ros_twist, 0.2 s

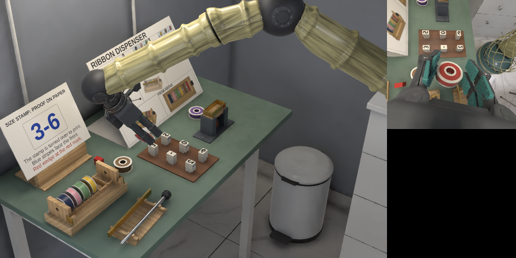R 847 -361 189, -47 -32 -82, -57 82 0, 55. Camera 754 986 1153, -2 -81 -58, -100 3 0

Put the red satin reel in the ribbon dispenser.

twist: {linear: {x: 0.019, y: 0.012, z: 0.022}, angular: {x: 0.10, y: -0.19, z: -0.69}}
gripper: {position: 0.045}
